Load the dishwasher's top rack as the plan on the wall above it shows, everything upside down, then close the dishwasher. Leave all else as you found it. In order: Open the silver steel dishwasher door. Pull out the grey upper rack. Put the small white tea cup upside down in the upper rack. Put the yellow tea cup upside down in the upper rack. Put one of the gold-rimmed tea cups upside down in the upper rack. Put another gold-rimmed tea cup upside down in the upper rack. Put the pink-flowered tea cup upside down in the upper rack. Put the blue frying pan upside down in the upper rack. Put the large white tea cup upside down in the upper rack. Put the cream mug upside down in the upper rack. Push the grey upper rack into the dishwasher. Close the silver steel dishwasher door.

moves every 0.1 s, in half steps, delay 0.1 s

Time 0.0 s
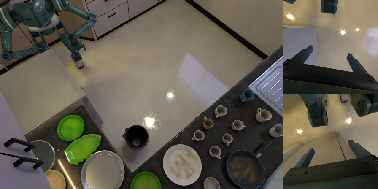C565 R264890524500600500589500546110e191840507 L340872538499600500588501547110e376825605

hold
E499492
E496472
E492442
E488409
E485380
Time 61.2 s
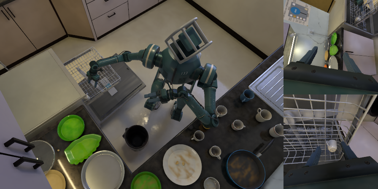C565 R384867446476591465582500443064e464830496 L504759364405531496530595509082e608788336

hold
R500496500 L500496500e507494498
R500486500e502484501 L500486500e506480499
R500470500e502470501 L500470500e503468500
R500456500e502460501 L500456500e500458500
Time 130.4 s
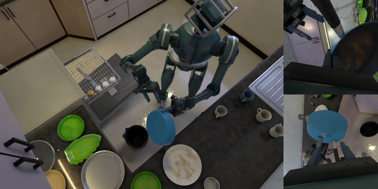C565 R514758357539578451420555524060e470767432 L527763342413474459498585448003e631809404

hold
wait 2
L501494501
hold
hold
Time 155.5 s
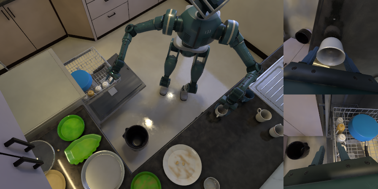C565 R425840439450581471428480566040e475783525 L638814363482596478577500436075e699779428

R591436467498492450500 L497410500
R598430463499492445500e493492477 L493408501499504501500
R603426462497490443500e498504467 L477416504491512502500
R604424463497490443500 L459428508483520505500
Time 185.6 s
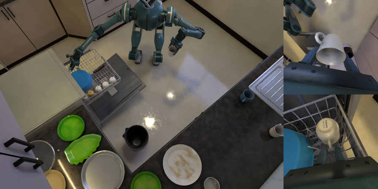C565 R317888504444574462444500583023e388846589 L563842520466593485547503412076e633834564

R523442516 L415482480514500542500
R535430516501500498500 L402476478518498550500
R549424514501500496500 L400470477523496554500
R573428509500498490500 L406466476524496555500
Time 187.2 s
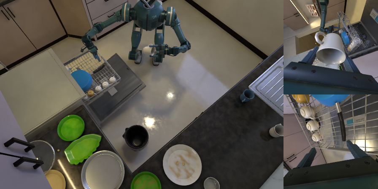C565 R395857507537583459453555569098e386846594 L513819504401510508504584446076e604858548

R633472498499484440500
R630470498499484440500 L500498500
R628470501499484440500
R626468500501484441500
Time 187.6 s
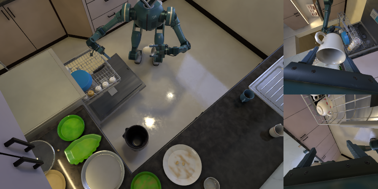C565 R427851506577555467476573564098e395859588 L513819504401510508504584446076e604858548

R623468501501484441500
R623466501499484440500e563558479
R622466502498484442500
R618466502500484443500
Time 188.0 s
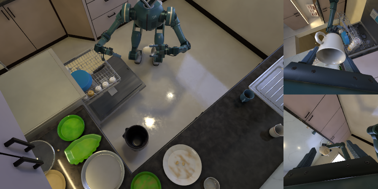C565 R450845506594522475499578563098e404869585 L513819504401510508504584446076e604858548

R616468500501484441500
R613468501500484443500
R612468503500486443500
R608468502500486446500
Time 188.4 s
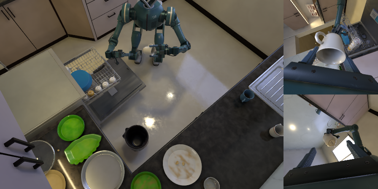C565 R475838506597480486524573564098e424881581 L513819504401510508504584446076e604858548

R596472501499488450500e606524493
R570478502500490463500e570512496
R546488501500494476500e536504499
R523494499499496487500e513502499
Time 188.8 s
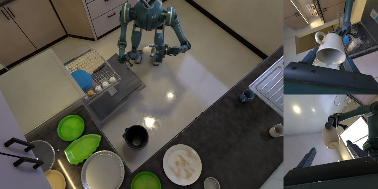C565 R496832507584446495543560567098e447886579 L513819504401510508504584446076e604858548

hold
R500500500500500500500
hold
R500498500
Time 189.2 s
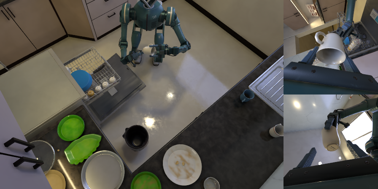C565 R498831506582443496545559567098e447887579 L513819504401510508504584446076e604858548

R507492500e491498499
R520484503e495496496
R535476503e501494491
R545468503e505492486
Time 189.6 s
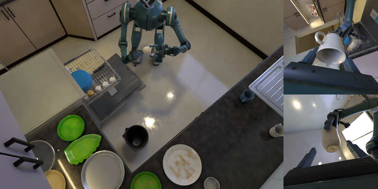C565 R501829507582443496545559567098e447886579 L513819504401510508504584446076e604858548

R546466501e503490482
R543468499e507488483
R533476499e509490487
R523484499
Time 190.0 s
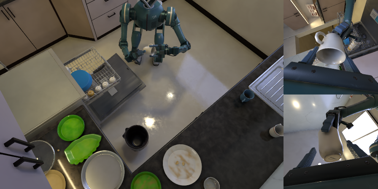C565 R510822507582443496545559567098e448884575 L513819504401510508504584446076e604858548

hold
R503498500
R500500500
R500500500500500500460
R500500500500500500460
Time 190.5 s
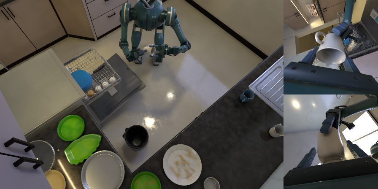C565 R513821507582443496545559567098e449883574 L513819504401510508504584446076e604858548

R500500500500500500460
R500500500500500500460
R500500500500500500460
R500500500500500500490
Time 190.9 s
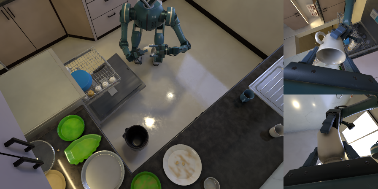C565 R513821506582443496545559567073e449883574 L513819504401510508504584446076e604858548

R500500500500500500490
R500500500500500500490
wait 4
L500500500500500500522
hold
hold
hold
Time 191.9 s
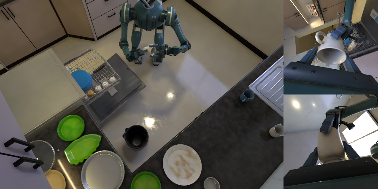C565 R513821506582443496545559567073e449883574 L513819504401510508504584446086e604858548

hold
hold
L506498499
L516494495
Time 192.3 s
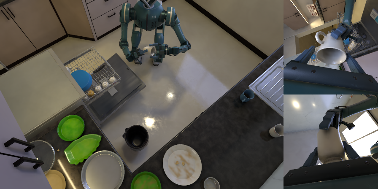C565 R513821506582443496545559567073e449883574 L513819504401510508504584446098e604858548

L535488486
R499500502 L554484477
R488504503505502504500 L559482476
R466510505512504511500 L549484481
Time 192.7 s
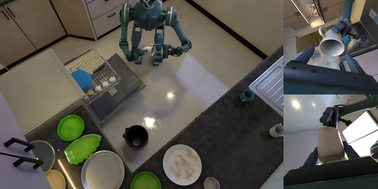C565 R512821507582443496545559567073e449883574 L521816501401510508504584446098e606856548

R440518511519508519500 L531488488
R415526515526510526500 L515496493
R397532519531512532500e361482555
R390534521534514535500e354464562
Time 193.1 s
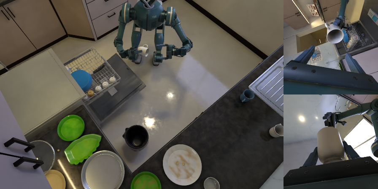C565 R498825509589458482540554574073e434884580 L527815498401510508504584446098e608854548

R387534522534514535500e363450569
R387536522534514535500e377438571
R385538522534514535500e388426572
R385538522534514535500
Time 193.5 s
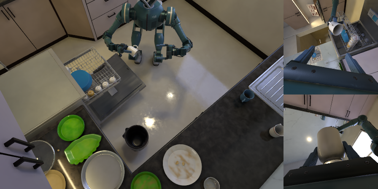C565 R474833514593489465536544582073e404874595 L527815498401510508504584446098e608854548

R384536524534514535500
R382536523536514536500
R379538523536514536500e442402562
R378538525534516535500
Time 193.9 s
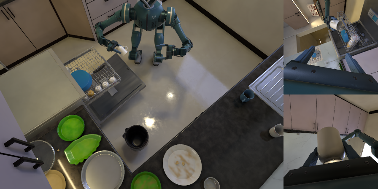C565 R449841519587523457535531588073e387856610 L527814498401510508504584446098e608854548

R378538528534516535500
R377538529534514535500
R374536530536514536500
R374536530536514536500e492446511
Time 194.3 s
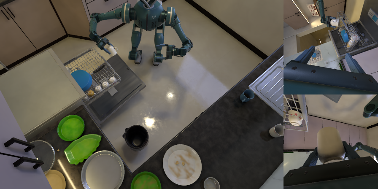C565 R423849526573555458539518590073e379836621 L527815498401510508504584446098e608854548

R374536530536514536500e498482503
R373536531534514535500e499498487
R376534534532514534500
R384530534529512528500
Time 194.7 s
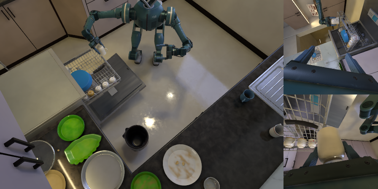C565 R397856532551580469545506589073e378830622 L527814498401510508504584446098e608854548

R392528533522508521500
R406524530513504512500
R419524530505502506500e499484509
R428524527e499484509
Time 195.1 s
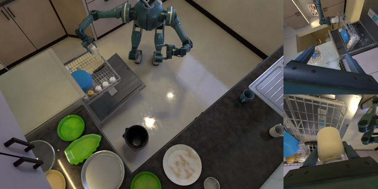C565 R376861539538590478550500587073e377828620 L527815498401510508504584446098e608854548

R445530522e499494504
R465542514e499496502
R482552507
R493556502
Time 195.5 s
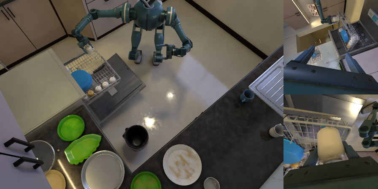C565 R365869543538590478550500587073e377826622 L527814498401510508504584446098e608854548

R500558500
R501556498
R501548498
R501538498
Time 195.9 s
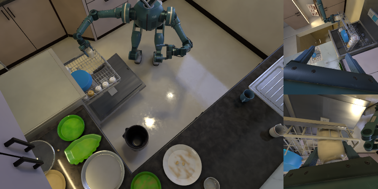C565 R365881543538590478550500587073e378828622 L527815498401510508504584446098e608854548

R501524498
R500514500
R498512503502500501510
R495510504502500501506
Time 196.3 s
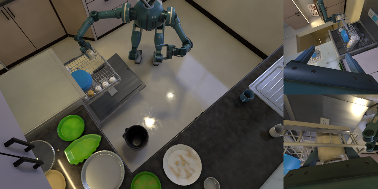C565 R366885542538590478549501587074e378831622 L527815498401510508504584446098e608854548

hold
hold
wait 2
R495488504 L493484502495498496500
R490474507500500500500 L485464507489498492500
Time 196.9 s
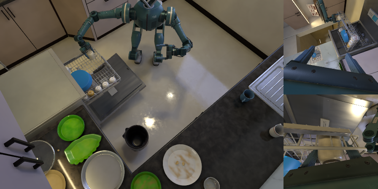C565 R365886543537590478550500587078e378832622 L527815498401510508504584446098e608854548

R482454514 L477434515482496484500e501442471
R478440516 L469414519475494477500
R486432509495498496500 L463396520470492473500
R503434492490496490500 L460392521468492472500
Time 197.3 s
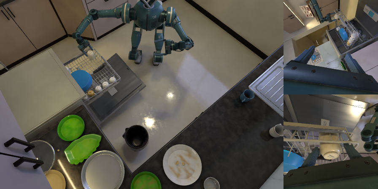C565 R362878545537590478550500587079e377826623 L522802501402521503514576436098e608843543

R535442466483492483500 L462392522470492470500
R565450441473488476500 L463392520468492469500
R588456423467486471500 L463394517467490471500
R595458418465486467500 L459404515467490471500
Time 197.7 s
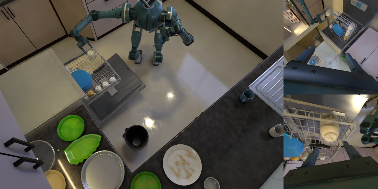C565 R371864536551580468545507589079e378833618 L513777506411544488535550421098e597812534

R596460419466488468500 L454436501466490465500
R591464430467492474460 L449472485465488460500
R573480464475502487460 L442510470465486457500
R556498501486512502460e502508556 L441530462465484457500e447448508
